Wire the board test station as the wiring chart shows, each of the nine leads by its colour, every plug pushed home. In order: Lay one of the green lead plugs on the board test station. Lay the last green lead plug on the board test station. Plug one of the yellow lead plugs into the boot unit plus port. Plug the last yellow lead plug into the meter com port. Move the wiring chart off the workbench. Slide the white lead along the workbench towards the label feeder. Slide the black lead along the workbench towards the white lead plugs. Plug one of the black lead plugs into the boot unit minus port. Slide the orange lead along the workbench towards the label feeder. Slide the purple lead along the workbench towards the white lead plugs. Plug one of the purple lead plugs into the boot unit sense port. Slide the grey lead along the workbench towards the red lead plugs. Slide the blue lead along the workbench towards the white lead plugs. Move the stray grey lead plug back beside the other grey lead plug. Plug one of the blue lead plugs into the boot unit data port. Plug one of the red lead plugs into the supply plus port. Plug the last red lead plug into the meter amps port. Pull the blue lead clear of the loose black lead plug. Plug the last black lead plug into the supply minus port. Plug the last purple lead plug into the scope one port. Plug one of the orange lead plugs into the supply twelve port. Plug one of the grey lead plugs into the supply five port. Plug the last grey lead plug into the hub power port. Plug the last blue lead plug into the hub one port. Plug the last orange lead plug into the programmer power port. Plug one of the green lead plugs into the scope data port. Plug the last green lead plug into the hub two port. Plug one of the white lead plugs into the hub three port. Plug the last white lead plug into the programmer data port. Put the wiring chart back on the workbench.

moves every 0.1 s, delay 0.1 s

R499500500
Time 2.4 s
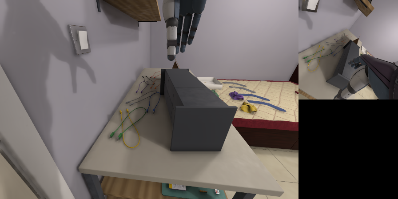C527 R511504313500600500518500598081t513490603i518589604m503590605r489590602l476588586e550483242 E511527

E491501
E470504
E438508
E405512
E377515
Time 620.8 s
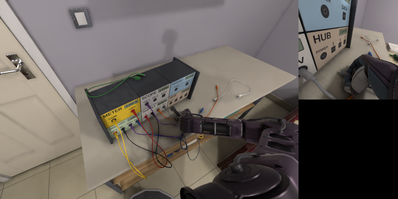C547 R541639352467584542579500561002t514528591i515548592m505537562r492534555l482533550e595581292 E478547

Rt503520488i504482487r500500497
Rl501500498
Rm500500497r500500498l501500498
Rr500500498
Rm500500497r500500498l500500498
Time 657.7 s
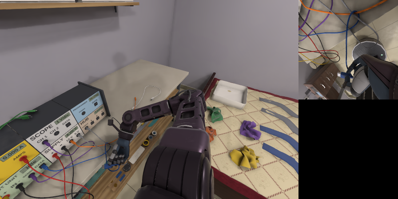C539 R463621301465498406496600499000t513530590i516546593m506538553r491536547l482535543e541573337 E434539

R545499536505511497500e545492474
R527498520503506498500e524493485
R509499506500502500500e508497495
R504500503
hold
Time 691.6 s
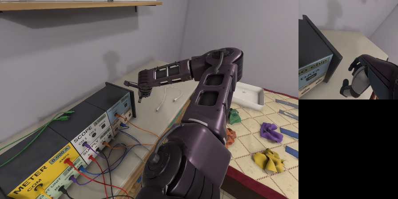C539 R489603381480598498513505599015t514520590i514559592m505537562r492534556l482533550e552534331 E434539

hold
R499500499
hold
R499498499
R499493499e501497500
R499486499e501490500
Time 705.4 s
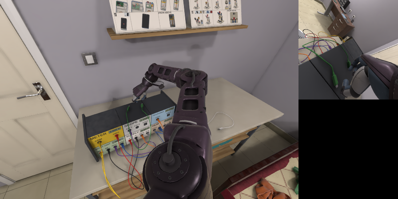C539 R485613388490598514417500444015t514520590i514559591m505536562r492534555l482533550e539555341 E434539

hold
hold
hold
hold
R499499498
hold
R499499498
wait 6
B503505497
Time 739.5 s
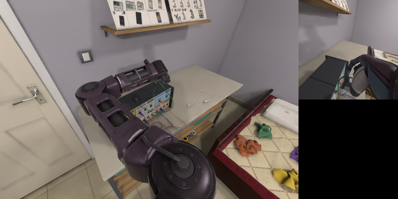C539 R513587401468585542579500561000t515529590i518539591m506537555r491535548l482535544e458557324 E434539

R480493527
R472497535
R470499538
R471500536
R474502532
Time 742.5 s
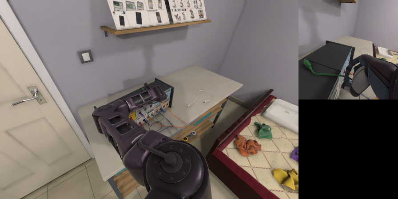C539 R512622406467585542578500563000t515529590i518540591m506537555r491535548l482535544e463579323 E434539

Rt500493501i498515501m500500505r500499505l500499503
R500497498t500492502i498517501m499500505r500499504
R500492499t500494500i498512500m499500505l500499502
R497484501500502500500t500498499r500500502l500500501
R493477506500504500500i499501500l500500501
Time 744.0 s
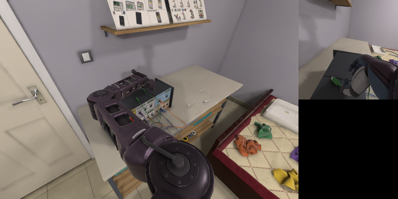C539 R496611421473584547587500550013t515522590i514557592m505537563r491534555l482533549e462566326 E434539

hold
R501499498
hold
R501499498
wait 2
R494510507500506501500
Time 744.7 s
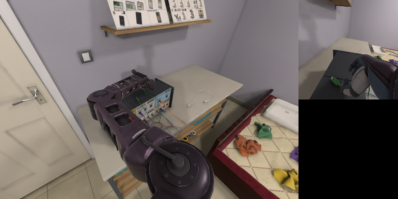C539 R496611421473584547587500550013t515522590i514557592m505537563r491534555l482533549e462566326 E434539

R487520515500512501500
R486525516501514500500
R491523511501512500500
R496519504501507500500
R500514499
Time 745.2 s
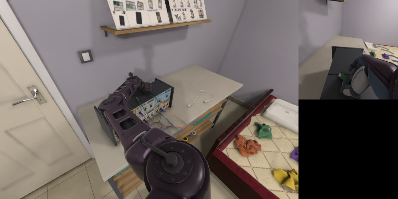C539 R492621427482584552594500533013t515522590i514557592m505537563r491534555l482533549e470577329 E434539

R500507498501501500500
R500502498
hold
Rl501499501
hold
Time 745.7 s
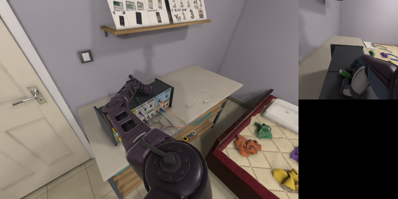C539 R492623427483583553595499532013t515522590i514557592m505537563r491534555l482533549e470578329 E434539

hold
hold
R500498499
hold
hold
hold
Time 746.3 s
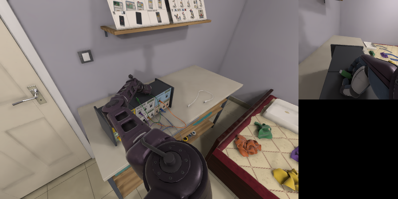C539 R492623428483583552595499532013t515522590i514557592m505537563r491534555l482533550e470578329 E434539

R500499498
hold
Rt500505500i501495500
hold
Ri501495500
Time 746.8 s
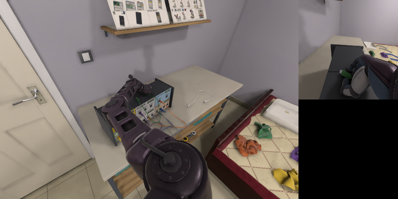C539 R492623427483583553595499532012t515522590i514557592m505537563r491534555l482533550e470578329 E434539

Ri500495500
Ri500495500
Rt500497500i500498500
Rt501507497i502492496m500500498r500500499l500500499
Rt502515493i503486491m501500497r500500497l500500498
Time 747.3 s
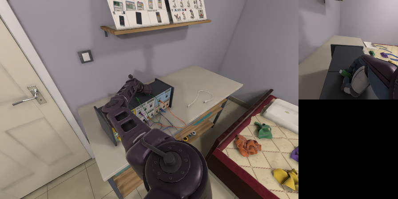C539 R492623427483583552595499532005t515526591i515550592m505537563r491534555l482533550e470578329 E434539

Rt502519490i503483488
Ri503486491m500500497l501500498
Rt502517490i503485491m500500497r500500498l501500498
Rr500500498
Rt502517489m500500497r500500498l500500498
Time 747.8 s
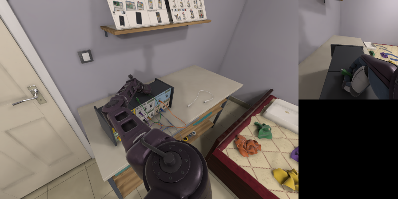C539 R492623427483583552595499532000t515529590i516546590m505537558r492534552l483533548e470578329 E434539

Ri503485489r500500498l500500498
R500496499
R500493499m500500498r500500498l500501498
R501491498
R501490498
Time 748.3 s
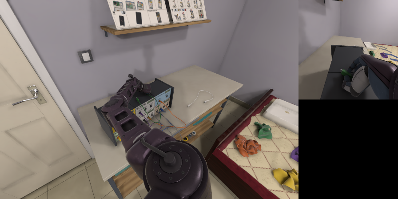C539 R492621427483583553595500532000t515530591i516546591m505537554r492534549l482533544e470577329 E434539

R500492498m500501498r500501499l500501499
hold
hold
hold
R504494496r500501499l500501499
R506491493500499501500
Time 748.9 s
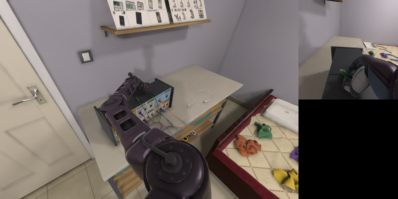C539 R492620427483583552595499532000t515530591i516546591m505538552r492535548l482534543e469576328 E434539

R509493489502495502500
R510500487504490502500e486485494
R512504485505487502500e488483495
R513506484505487502500e493490497
R514506483506488503500e496509494
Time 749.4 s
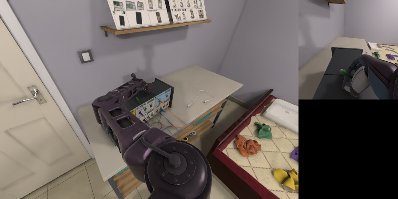C539 R495619423474580553590501543000t515530590i516546591m505538552r492536547l482535542e463570326 E434539

R514504483508488504500e500528491
R513502483509488505500e504537490
R512501485509488505500
R509503489508489505500
R505504493507491505500
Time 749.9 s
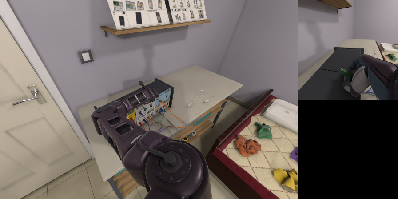C539 R501621416458571556580500560000t515530590i516546591m505538552r492536547l482535542e463582322 E434539

R502504497
R501501498502498502500
R500499499
hold
hold
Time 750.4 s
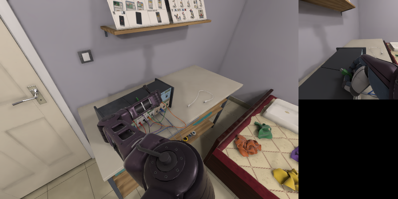C539 R502622414450566556575500566000t515530590i516546591m505538552r492536547l482535542e466589320 E434539

R500500499
R500501499
R500503499
R500503499
R500503498
R500504498t502519488i503482488
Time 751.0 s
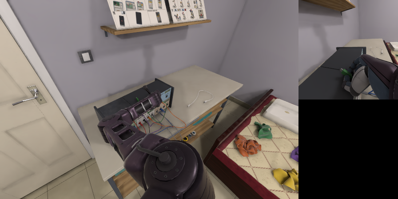C539 R502623414450566557575500566000t515530590i516546591m505538552r492536547l482535542e467589320 E434539

R500504499
R500503499
R500499499
hold
hold
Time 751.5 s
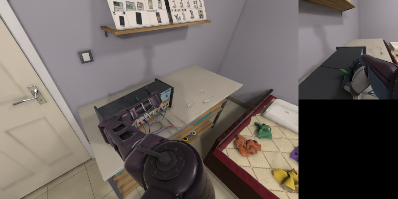C539 R502623415450566557575500566000t515530590i516545591m505538552r492536547l482535542e467590321 E434539

hold
hold
hold
R501500498502500502500
R502500496505500505500
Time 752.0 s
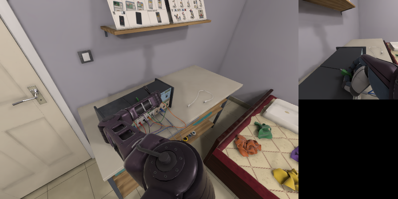C539 R502623414450565557575500566000t515530591i516545591m505538552r492536547l482535542e467590320 E434539

R504500494508500507500
R504501494510500509500
R504501496512500510500
R502501497509500508500
hold
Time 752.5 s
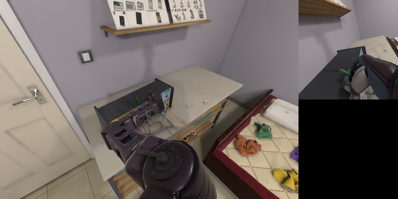C539 R503622413442548565575500567000t515530591i516545591m505538552r492536547l482535542e469597317 E434539

hold
hold
hold
R502494497496500497500
R504487494492500493500
R509486488489500490500
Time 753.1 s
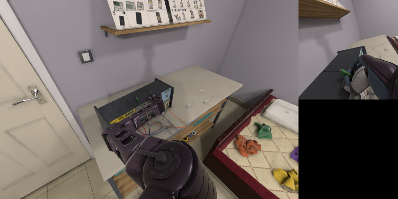C539 R504621412443551564575500567000t515530591i516545592m505538552r492536547l482535542e468595318 E434539

R513490482488500490500
R515493479488500490500
R516494479489500490500
R516495479489500490500
R515496480489500490500
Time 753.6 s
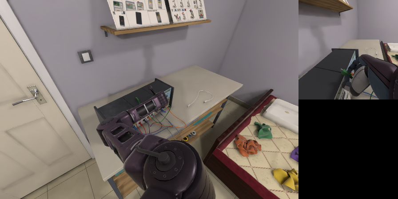C539 R510618405452569554575500566000t515530591i516545592m505538552r492536547l482535542e466591319 E434539

R509497487
R504498494497499497500
hold
hold
hold
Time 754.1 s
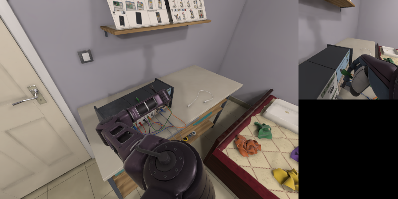C539 R514618399459579546574500567000t515530591i516545592m505538552r492536547l482535542e465590319 E434539

hold
B499499501
B493494506
B483483517
B472472528
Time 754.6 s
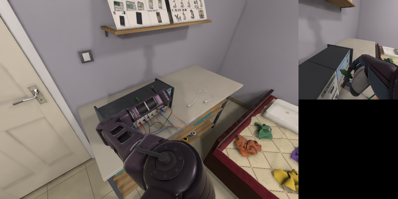C539 R515617399459579546574500567000t515530591i516545592m505538552r492536547l482535542e467590319 E434539

B465464535
B463462536
B467466533
R496499498500500500500 B474473527
B485485516
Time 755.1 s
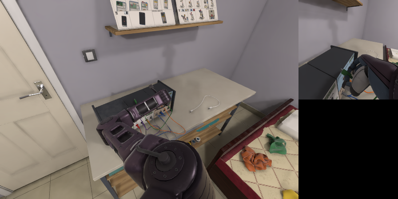C539 R514618399458579546574500567000t515530591i516545592m505538552r492536547l482535542e464590318 E434539

B492493508
B487491512
R498499499 B475481523
B464472533
B459468538
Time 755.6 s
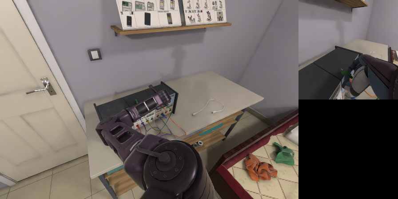C539 R515617400459579546575500567000t515530591i516545592m505538552r492536547l482535542e470590320 E434539

B459469538
B466474532
B477483522
B490493509
hold
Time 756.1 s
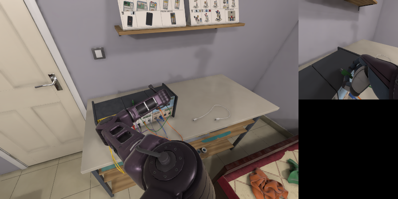C539 R513618399458579546574501567000t515530591i516545592m505538552r492536547l482535542e464590318 E434539

hold
hold
hold
hold
hold
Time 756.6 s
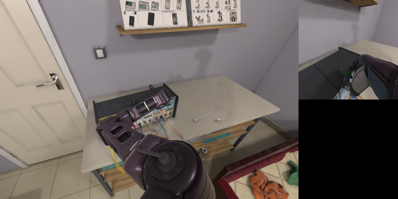C539 R514618399459579546575500567000t515530591i516545592m505538552r492536547l482535542e466590319 E434539

hold
R499500499501501500500
R497502501504504503500
R493505503508507506500
R490506504510509508500
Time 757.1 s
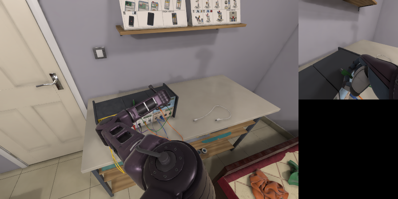C539 R514618400459577548576500565000t515530591i516545592m505538552r492536547l482535542e465590318 E434539

R490507504510510508500
R491508505512510508500
R492509504513510508500
R495506502509507506500
hold
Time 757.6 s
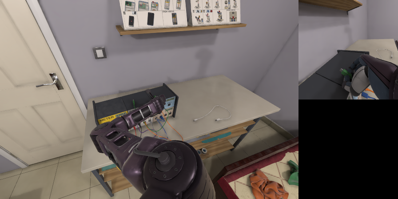C539 R509621403458561568585500552000t515530591i516545592m505538552r492536547l482535542e461593313 E434539

hold
hold
R500501499502500500500t502516491i503485491r499501500
R500502499504500501500t501512494i502489494
Rt501510495i502491495
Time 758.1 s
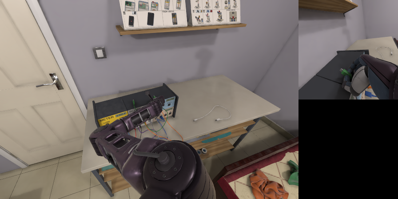C539 R509622404459556572587500550000t515530591i516545592m505538552r491536547l482535542e461594311 E434539

R500501498t501508496i502493496
Rt500507497i501494497
Rt500506497i501495497
Ri499495498m500500501r500499501l500499501
Rt500505498i500496498m500500502l501499502
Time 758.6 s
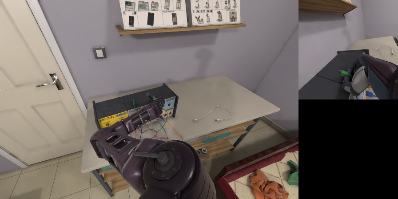C539 R509623404458555573587500550000t514529591i516545592m505538552r491536547l481535543e462596310 E434539

R500500499m500499503r500499502
Rm500499503l501499502
Rt501504498m500500503r500499502
R500500499502500502500i501497498l500500502
R500500499506500504500t500504498m500500502r500500502l500500502
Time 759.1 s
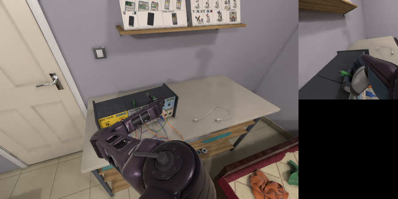C539 R509623404458554573587500550000t515529591i516545592m505537557r491535550l482534545e462596310 E434539

R500501499509500505500r500500502
R500501499510500506500i500497499m500500502
R500501499508500505500
R500501499505500503500t500503499l500500501
R500502500
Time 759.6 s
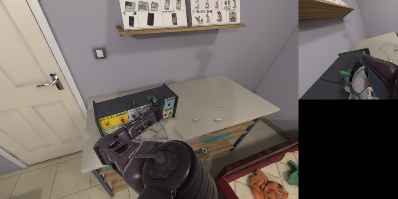C539 R509622404455541579587500550000t514529591i516546592m505537558r491535552l482534547e465602307 E434539

Rr500500501
hold
Rt501505498i501495498m500500502
Rt501511495i502490494m500500501
Rt502517490i503485489m500500499r500500498l501500499
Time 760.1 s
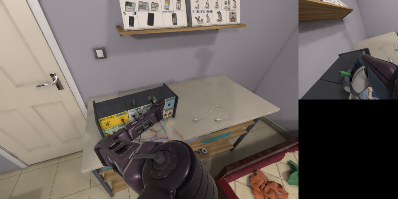C539 R509622404455541579587500550000t514529591i516545592m505536559r491535553l482534548e465602307 E434539

Rt503521487i504482486m500500498l501501498
R500500499499499500500m500500497r500500498
R500494496494499496500r500500498l500500498
R501488492488500493500m500500497r500500498l500500498
R501488492490500494500
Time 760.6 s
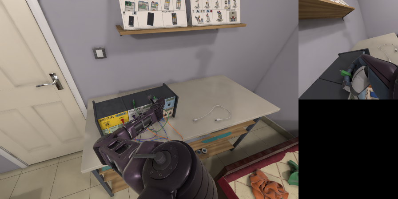C539 R509622403456546577586499550000t515530591i516545592m505536556r491535550l482534545e464601307 E434539

Rm500501498r500501498l500500498
hold
hold
hold
hold
R500495493495501497500
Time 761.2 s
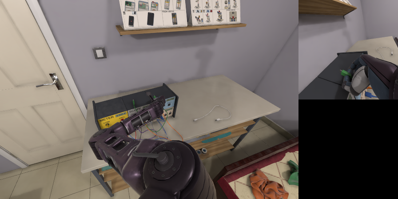C539 R509620401457553573586500550000t515530591i516545592m505537553r492535548l482534543e461596309 E434539

R500491488490501495500m500501499r500501499l500501500
R500489484487501493500
R500490483486501493500
R499493483485501495500
R498495482484500498500
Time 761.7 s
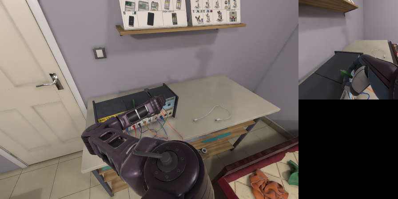C539 R510617396463567565587500549000t515530591i516545592m505538552r492536547l481535543e456588310 E434539

R498497481483500500500e492469509
R499498481483500501500e495469510
R498501483485499507500
R497504486488499513500
R497506487489499517500
